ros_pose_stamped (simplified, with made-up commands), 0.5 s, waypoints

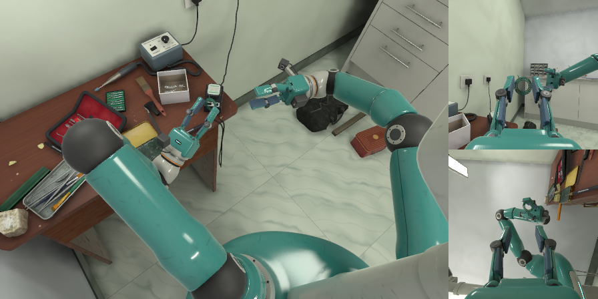R 506 157 203, -46 88 8, 5 11 -99, 47. L 453 284 201, 77 -45 45, -51 -86 0, 34. Camera 11 202 802, 48 3 -88, 13 -99 4
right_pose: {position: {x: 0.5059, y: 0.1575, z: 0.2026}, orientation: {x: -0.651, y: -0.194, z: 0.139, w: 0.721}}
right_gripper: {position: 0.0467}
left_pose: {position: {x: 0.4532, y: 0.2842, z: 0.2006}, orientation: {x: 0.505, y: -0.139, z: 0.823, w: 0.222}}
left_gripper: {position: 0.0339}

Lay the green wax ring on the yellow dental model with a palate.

right_pose: {position: {x: 0.4913, y: 0.2204, z: 0.1969}, orientation: {x: -0.608, y: -0.132, z: 0.253, w: 0.741}}
left_pose: {position: {x: 0.4452, y: 0.2679, z: 0.2061}, orientation: {x: 0.484, y: -0.134, z: 0.835, w: 0.226}}
left_gripper: {position: 0.0253}
